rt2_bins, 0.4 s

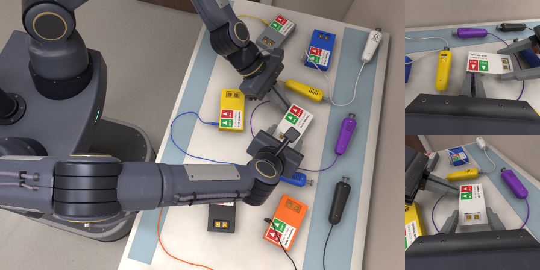R 665 112 820, 25 74 -62, 95 -32 0, 59. L 642 199 817, 74 -24 -63, -31 -95 0, 5. Base. Camera 550 -233 1626, -9 34 -94, 96 28 1

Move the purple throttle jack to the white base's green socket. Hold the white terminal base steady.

0 130 128 128 127 127 125 140 122 130 128 128 128 129 255 128 128 128
